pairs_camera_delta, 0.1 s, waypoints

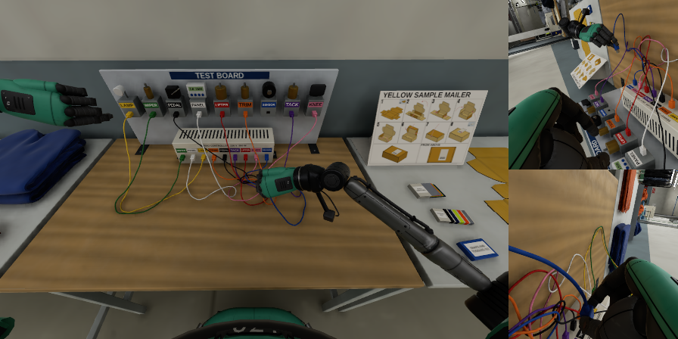R 29 39 559, -29 -12 95, -91 33 -24, 2, tips 16 35 124, 16 59 125, 7 45 63, -10 43 56, -22 41 51. L -358 -128 421, 27 -26 93, -94 -29 19, 12, tips 16 -28 124, 15 -65 126, 6 -43 74, -10 -40 66, -21 -39 59. Base. Head 0 43. Camera 567, 0 -69 -73

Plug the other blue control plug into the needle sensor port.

R: position x=+8 y=-77 z=+15 rotation rx=+0.1 ry=+2.3 rz=+2.8 grip=-2 thumb thumb_x=+5 thumb_y=+33 thumb_z=-16 index index_x=+7 index_y=-33 index_z=-18 middle middle_x=+0 middle_y=+0 middle_z=+0 ring ring_x=+0 ring_y=+0 ring_z=+0 little little_x=+0 little_y=+0 little_z=+0 | L: position x=+0 y=+0 z=+0 grip=+1 thumb thumb_x=+0 thumb_y=+1 thumb_z=+0 index index_x=+1 index_y=+0 index_z=+0 middle middle_x=+0 middle_y=+0 middle_z=+0 ring ring_x=+0 ring_y=-1 ring_z=-1 little little_x=-1 little_y=+0 little_z=+0 | base forward=+0 left=-1 turn_left=+0.0 | head pan=-0.1 tilt=-0.3
